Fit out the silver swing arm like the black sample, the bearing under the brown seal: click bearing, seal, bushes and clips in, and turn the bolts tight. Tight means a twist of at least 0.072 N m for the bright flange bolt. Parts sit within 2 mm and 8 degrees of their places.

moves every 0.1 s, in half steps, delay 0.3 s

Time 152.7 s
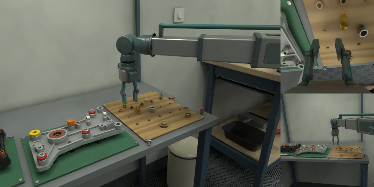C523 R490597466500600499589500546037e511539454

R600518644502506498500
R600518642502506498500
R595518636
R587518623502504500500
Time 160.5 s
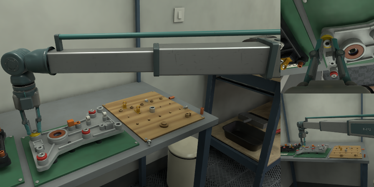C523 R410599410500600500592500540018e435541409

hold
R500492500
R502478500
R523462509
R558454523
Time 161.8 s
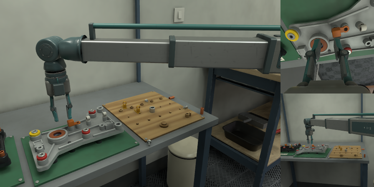C523 R435591420500600500591501541030e460535418

R662516565500498498500
R662516565500498500500
R662516563500496500500
R662516563
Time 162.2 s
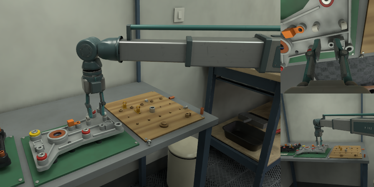C523 R462594431500600499591500542030e487537427

R662516563
R662516565502498498500
R662516565
R662516565500496498500
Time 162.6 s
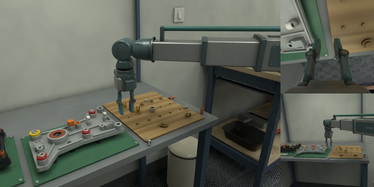C523 R489597441499600499590501544030e513539435

R662518565
R662518563500496500500
R662516563
R662516563
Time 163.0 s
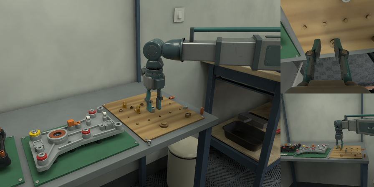C523 R515599451500600500589500545030e539542443

R656514562
R646514559502498498500
R623512548
R593510535
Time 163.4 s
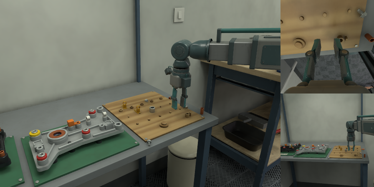C523 R542602462499600499589501546030e564544450

R558506523500498498500
hold
hold
hold
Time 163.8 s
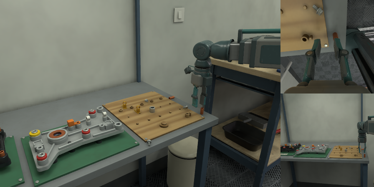C523 R563604470499600500588501547030e584545455

hold
R500508500500502500500
R502518500500504500500
R502526500502506500500
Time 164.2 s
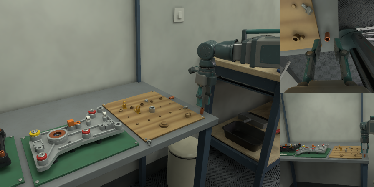C523 R567604471500600500588500548030e586545456

R500530502
R500526500
hold
R500508500
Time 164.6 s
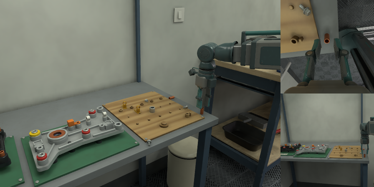C523 R567607471500600500589500546030e587547456

hold
hold
R500500500500500500470
R500500500
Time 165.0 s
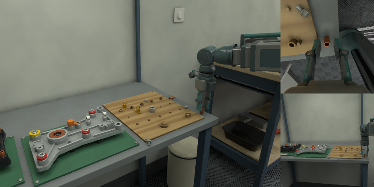C523 R567610471500600501589500545030e587550456

hold
hold
hold
hold
hold
